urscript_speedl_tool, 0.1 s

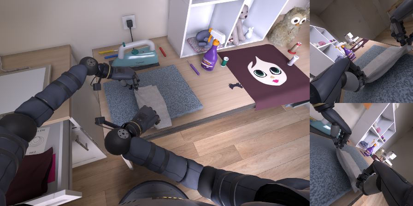R -29 541 294, 18 94 29, 49 -34 80, 0, tips 17 37 124, 22 50 126, 6 49 126, -12 44 120, -27 49 109. L -95 541 469, 33 94 6, -92 34 -18, 0, tips 15 -38 124, 22 -51 126, 3 -46 125, -11 -45 119, -28 -49 109. Base. Head -4 55. Camera 1362, 0 82 57, 100 0 0

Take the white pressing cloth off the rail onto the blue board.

speedl(in_tool([0.013, -0.008, 0.009, 0.00, 0.00, 0.00]), a=5) # right
rq_move(255) # right
set_thumb([0.000, 0.000, 0.000]) # right
set_index([0.000, 0.000, 0.000]) # right
set_middle([0.000, 0.000, 0.000]) # right
set_ring([0.000, 0.000, 0.000]) # right
set_little([0.000, 0.000, 0.000]) # right
speedl(in_tool([0.009, 0.010, 0.008, 0.00, 0.00, 0.00]), a=5) # left
rq_move(255) # left
set_thumb([0.000, 0.000, 0.000]) # left
set_index([0.000, 0.000, 0.000]) # left
set_middle([0.000, 0.000, 0.000]) # left
set_ring([0.000, 0.000, 0.000]) # left
set_little([0.000, 0.000, 0.000]) # left
set_base([0.000, 0.000, 0.00])
set_head([0.00, 0.00])
